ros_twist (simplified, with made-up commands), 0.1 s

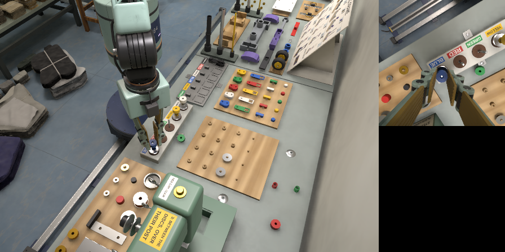R 473 -606 863, 1 -1 -100, 61 79 0, 25. Base. Camera 817 -1062 1590, -27 59 -76, 91 42 0

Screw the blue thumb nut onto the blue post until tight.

twist: {linear: {x: 0.001, y: -0.004, z: 0.000}, angular: {x: 0.01, y: 0.00, z: 0.72}}
gripper: {position: 0.021}
cmd_vel: {linear: {x: 0.000, y: 0.000}, angular: {z: 0.00}}
